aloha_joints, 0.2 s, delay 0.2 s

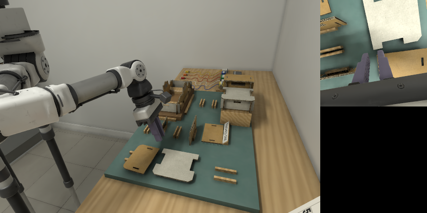R joints 82 90 -93 131 -109 83 74, 650 -127 86, 29 -12 -95, -39 -92 0, 17. Torso joints 654. Base. Camera 642 -669 481, 3 88 -47, 100 -6 -7
[1.427, 1.576, -1.621, 2.294, -1.906, 1.442, 1.297, 0.16, 0.654, 0.000, 0.000, 0.000]

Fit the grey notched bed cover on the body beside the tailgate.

[1.406, 1.576, -1.603, 2.176, -1.742, 1.476, 1.187, 0.34, 0.654, 0.000, 0.000, 0.000]
